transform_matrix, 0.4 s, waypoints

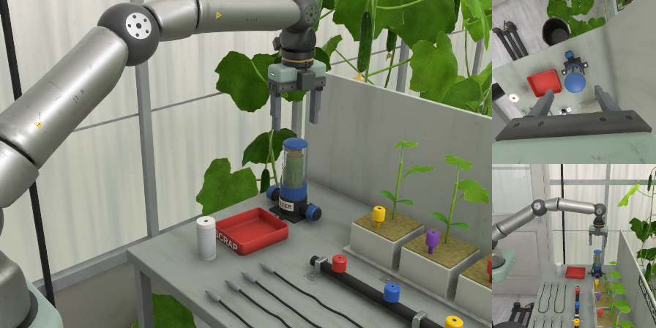R 723 33 218, 0 0 -100, 97 -25 0, 80. Base. Camera -135 -781 653, 60 68 -41, 75 -66 0
matrix: 0.249 0.968 -0.002 0.723 0.968 -0.249 -0.003 0.033 -0.003 -0.002 -1.000 0.218; gripper: 0.080
base: 0.000 0.000 0.000

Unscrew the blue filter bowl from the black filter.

matrix: 0.345 0.939 -0.004 0.723 0.939 -0.345 -0.001 0.033 -0.002 -0.003 -1.000 0.211; gripper: 0.076
